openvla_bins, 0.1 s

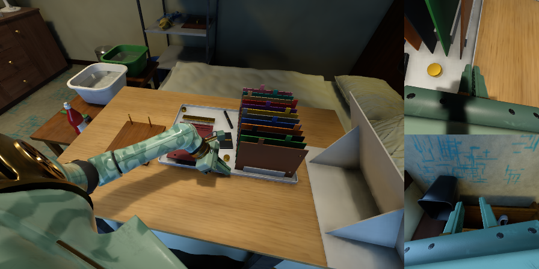R 313 914 374, 38 76 52, 4 -58 81, 30. L 86 125 650, 69 59 43, -19 71 -68, 3. Base. Head 39 46. Camera 1360, 0 -69 -72

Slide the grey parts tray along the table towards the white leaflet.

128 128 128 128 128 128 69 127 134 121 128 128 128 1 128 128 128 128 128
